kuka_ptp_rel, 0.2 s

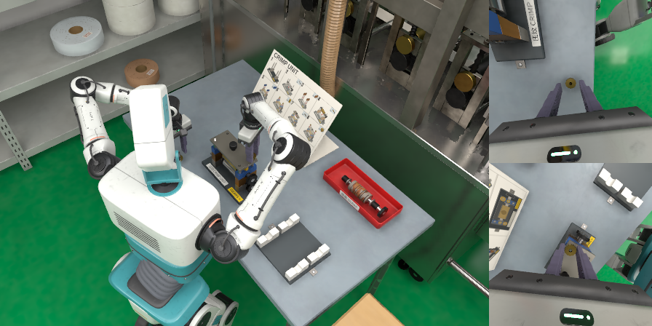R joints 133 10 -126 88 -44 72 141, 454 -46 178, 0 0 -100, -100 -10 0, 29. L joints 118 58 -125 120 97 -74 133, 389 268 44, 0 0 -100, -97 23 0, 45. Torso joints 337. Base. Camera -440 -624 1422, 53 36 -77, 57 -82 0

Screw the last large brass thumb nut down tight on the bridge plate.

R: GRIP(0.0)
L: PTP_REL {A1 -2.16, A2 -0.36, A3 -0.64, A4 -0.08, A5 -2.08, A6 1.87, A7 0.72}
